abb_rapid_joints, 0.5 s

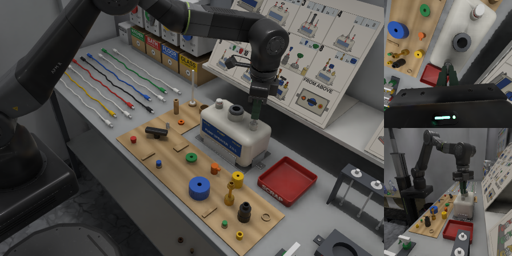R joints 31 57 46 0 77 31, 603 -402 956, 0 0 -100, 89 46 0, 5. Torso joints 451. Base. Camera -50 -762 1510, 56 52 -65, 69 -73 1
MoveAbsJ [31.0,56.6,46.3,0.2,77.1,31.2], vmax, fine, tool0;
g_MoveTo 5.1;
Set_torso [450.9];
Set_base [0.0,0.0,0.0];

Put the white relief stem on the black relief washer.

MoveAbsJ [31.0,57.0,46.6,0.2,76.4,31.2], vmax, fine, tool0;
g_MoveTo 4.5;
